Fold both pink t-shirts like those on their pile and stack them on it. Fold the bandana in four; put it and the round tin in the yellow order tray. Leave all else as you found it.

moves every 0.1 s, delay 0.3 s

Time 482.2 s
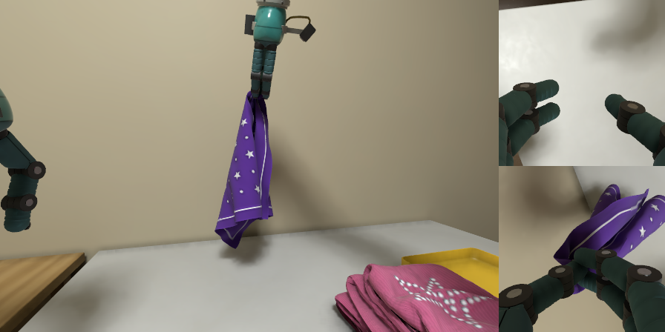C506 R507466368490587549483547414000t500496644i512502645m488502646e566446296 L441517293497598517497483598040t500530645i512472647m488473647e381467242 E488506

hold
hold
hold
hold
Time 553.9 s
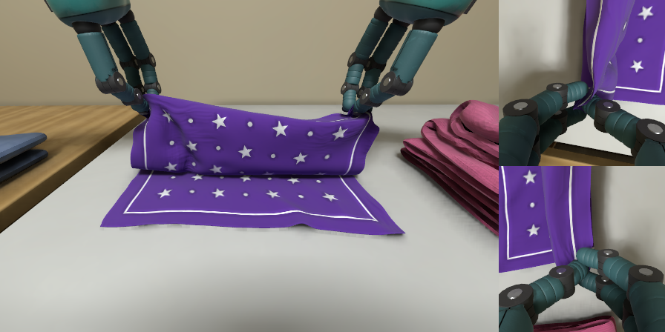C532 R535513320481597518501482598000t500497643i512503646m488502647e614469281 L464515321513598518503517402000t500508644i512497647m488498646e388462282 E500531

R500494518497500500500 L500495516496500499500
R500495516497500500500 L500495515497500499500
R500497513497500501500 L499497513497501500500
R500497512497500501500 L499497512497501500500
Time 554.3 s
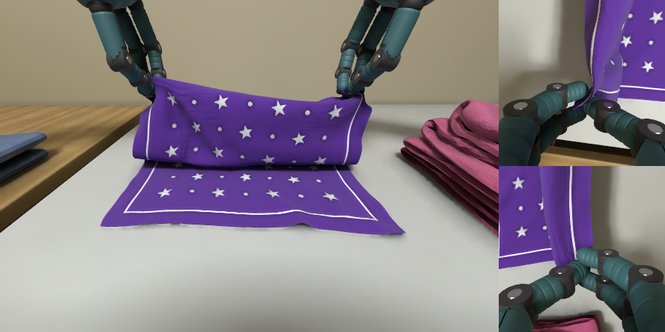C532 R535509328479597511500489599000t500497643i512503646m488502647e611467285 L464511328514598512503511401000t500508644i512497647m488498646e392461285 E500531

R500498509 L500498509
R500499507499500500500 L500499507499500500500
R500500504
L500500501
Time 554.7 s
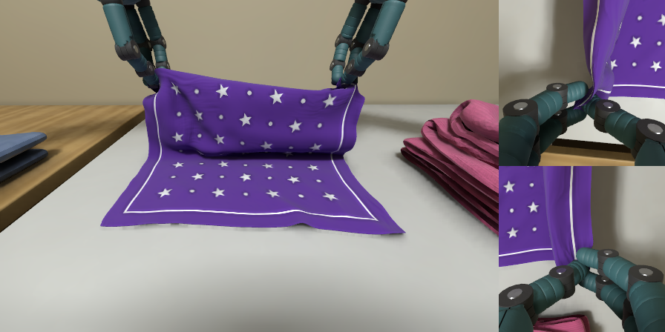C532 R535507334478597506500493600000t500497643i512503646m488502647e607467288 L464509334515599507502506400000t500508644i512497647m488498646e395461287 E500531

hold
hold
hold
R500502499 L500502499
